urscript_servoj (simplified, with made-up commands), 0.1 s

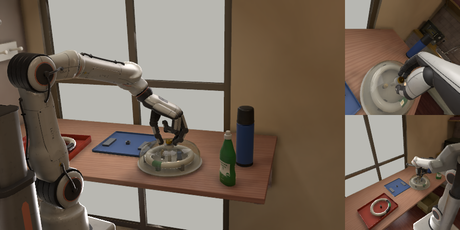R joints 6 -12 121 -55 65 54, 502 -148 867, -2 0 -100, 48 -88 -1, 33, tips 21 39 176, 34 93 178, 9 93 178, -14 58 90, -31 56 81. Torso joints 278. Base. Camera -749 -806 1433, 85 43 -31, 44 -90 -3
servoj([0.1124, -0.2112, 2.1056, -0.9537, 1.1283, 0.9460])
rq_move(194)
set_thumb([0.021, 0.039, 0.176])
set_index([0.034, 0.093, 0.178])
set_middle([0.009, 0.093, 0.178])
set_ring([-0.014, 0.058, 0.090])
set_little([-0.031, 0.056, 0.081])
set_torso([0.278])
set_base([0.000, 0.000, 0.0000])

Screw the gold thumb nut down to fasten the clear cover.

servoj([0.2058, -0.2887, 2.1740, -0.7271, 0.8809, 0.6155])
set_thumb([0.020, 0.039, 0.176])
set_ring([-0.014, 0.058, 0.092])
set_little([-0.030, 0.056, 0.083])
set_base([0.000, 0.000, 0.0001])
